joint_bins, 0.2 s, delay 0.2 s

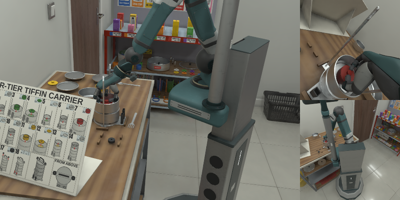R joints -45 16 136 -10 0, 363 321 995, 0 0 -100, 71 70 0, 9, tips 17 29 107, 18 60 107, 7 45 65. Torso joints 701. Base. Camera -460 1215 1620, 50 -74 -45, -81 -58 6

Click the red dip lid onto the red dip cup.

128 125 128 130 128 38 129 129 128 128 128 128 128 128 128 128 128 128 128
